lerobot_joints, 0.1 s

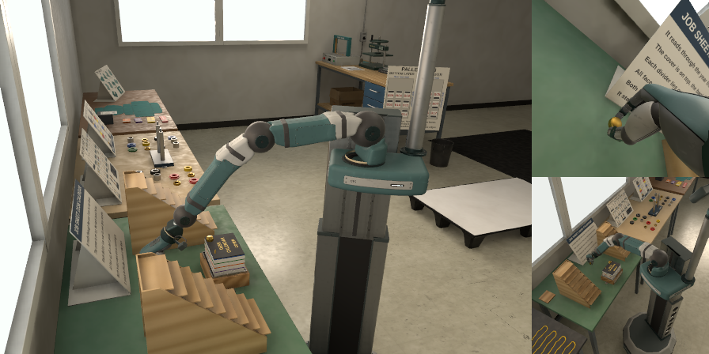R joints 72 87 56 -1 0, 288 -659 869, 0 -1 -100, 31 -95 1, 8, tips 15 31 124, 15 64 126, 6 44 68. Torso joints 878. Base. Camera 1455 -83 1750, -91 -16 -38, -18 98 2
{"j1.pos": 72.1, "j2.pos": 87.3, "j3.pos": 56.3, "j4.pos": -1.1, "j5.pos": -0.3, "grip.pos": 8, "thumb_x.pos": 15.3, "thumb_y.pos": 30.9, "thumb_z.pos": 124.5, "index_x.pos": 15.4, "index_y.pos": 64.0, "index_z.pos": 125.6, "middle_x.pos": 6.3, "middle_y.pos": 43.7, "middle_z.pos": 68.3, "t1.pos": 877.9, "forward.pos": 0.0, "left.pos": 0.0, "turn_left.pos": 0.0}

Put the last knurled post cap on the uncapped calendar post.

{"j1.pos": 72.2, "j2.pos": 76.4, "j3.pos": 72.8, "j4.pos": -6.5, "j5.pos": -0.2, "grip.pos": 0, "thumb_x.pos": 16.9, "thumb_y.pos": 44.4, "thumb_z.pos": 120.6, "index_x.pos": 17.3, "index_y.pos": 50.9, "index_z.pos": 121.6, "middle_x.pos": 6.3, "middle_y.pos": 43.7, "middle_z.pos": 65.7, "t1.pos": 877.9, "forward.pos": 0.1, "left.pos": 0.0, "turn_left.pos": 0.0}
